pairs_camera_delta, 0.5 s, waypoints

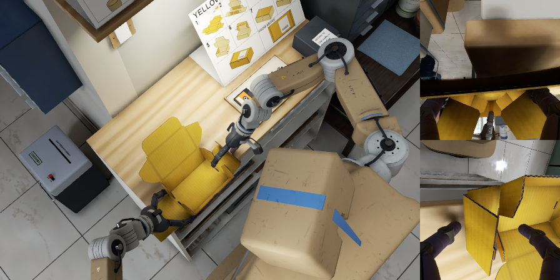R 45 54 1401, -36 58 73, -63 43 -65, 83, tips 0 -50 146, 0 49 146. L -97 202 1374, 58 -28 76, -72 -62 32, 105, tips 0 61 147, 0 -61 147. Base. Camera 1347, -6 -41 -91

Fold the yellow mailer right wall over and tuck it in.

R: position x=+0 y=-1 z=+0 rotation rx=-0.7 ry=-0.5 rz=+0.2 grip=-1 thumb thumb_x=+0 thumb_y=+0 thumb_z=+0 index index_x=+0 index_y=+0 index_z=+0 | L: position x=+2 y=+0 z=+0 rotation rx=-0.5 ry=-0.4 rz=+0.2 grip=+21 thumb thumb_x=+0 thumb_y=+14 thumb_z=+0 index index_x=+0 index_y=-13 index_z=-1 | base forward=+0 left=+0 turn_left=+0.0
